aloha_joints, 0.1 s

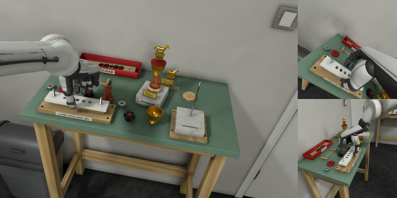R joints 5 11 102 12 34 -39, 700 2 924, 6 1 -100, 98 18 6, 55, tips 22 28 177, 34 104 178, 10 104 178, -14 60 81, -32 59 74. Torso joints 370. Camera 79 -402 1513, 76 18 -62, 31 -94 11
[0.092, 0.192, 1.775, 0.206, 0.600, -0.682, 0.40, 0.022, 0.028, 0.177, 0.034, 0.104, 0.178, 0.010, 0.104, 0.178, -0.014, 0.060, 0.081, -0.032, 0.059, 0.074, 0.370]

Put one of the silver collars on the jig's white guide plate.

[0.065, 0.181, 1.704, 0.111, 0.683, -0.610, 0.41, 0.021, 0.028, 0.177, 0.034, 0.106, 0.178, 0.009, 0.105, 0.178, -0.014, 0.058, 0.086, -0.030, 0.056, 0.082, 0.370]
